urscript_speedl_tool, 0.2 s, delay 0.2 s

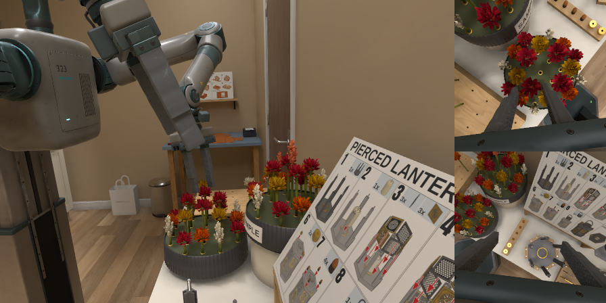R -71 58 395, 35 93 14, 37 0 -93, 128. L -85 280 771, 15 98 -15, -70 0 -71, 49. Base. Camera 475, -1 23 97, 100 5 0

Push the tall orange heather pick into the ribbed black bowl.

speedl(in_tool([-0.001, -0.001, -0.001, 0.00, 0.00, 0.00]), a=5) # right
rq_move(0) # right
speedl(in_tool([0.012, -0.220, -0.034, 0.00, 0.00, 0.00]), a=5) # left
rq_move(158) # left
set_base([0.000, 0.000, 0.00])
